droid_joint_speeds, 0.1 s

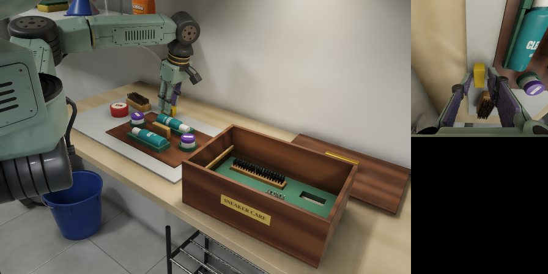R joints -63 103 90 91 89 97 60, 747 223 44, -2 24 -97, -100 -7 0, 34. Torso joints 599. Base. Camera 72 -437 462, 69 53 -49, 62 -79 3

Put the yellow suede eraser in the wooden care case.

[0.00, 0.00, 0.00, 0.00, 0.00, 0.00, 0.00, 1.00, 0.000, 0.000, 0.000, 0.00]
